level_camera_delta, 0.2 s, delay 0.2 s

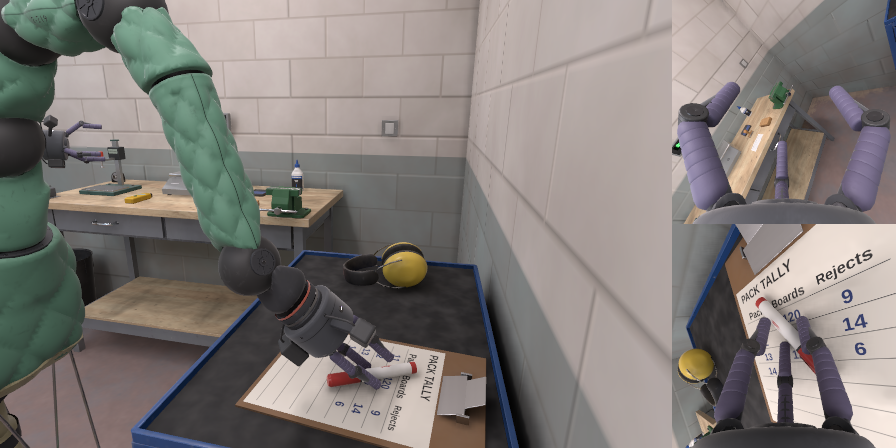R 55 365 518, 67 72 17, -14 35 -93, 35. L -681 112 1209, 92 7 39, 36 27 -89, 102. Camera 391, 0 28 96, 100 0 0

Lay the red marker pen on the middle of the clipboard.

R495486499500500500509 L500500500500500500500
